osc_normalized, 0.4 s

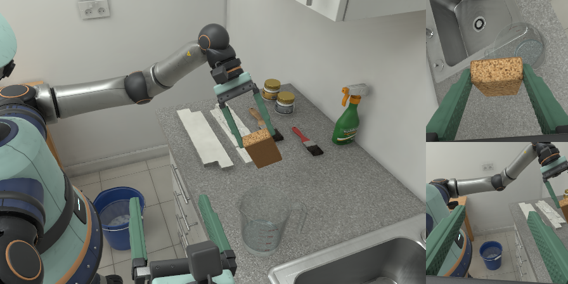R 298 -283 408, 8 99 -9, 97 -10 -21, 80. L 545 -50 289, 22 -59 -78, -86 26 -44, 61. Camera 248 -577 751, 27 73 -62, 94 -35 0

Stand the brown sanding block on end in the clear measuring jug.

[0.000, 0.000, 0.000, 0.000, 0.000, 0.000, -1.00, 0.007, -0.339, -0.040, -0.135, 0.518, 0.522, -0.28]
